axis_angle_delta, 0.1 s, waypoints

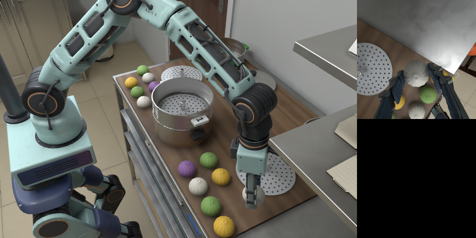R 432 -426 134, 10 -10 -99, -70 -71 0, 53. Base. Camera 71 -755 789, 32 68 -67, 90 -43 -1

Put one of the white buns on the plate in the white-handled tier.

position: 0.0 -0.1 0.5; rotation: 0.07 0.13 -0.99 0.9; gripper: 5.3
base: 0.0 -0.1 0.0
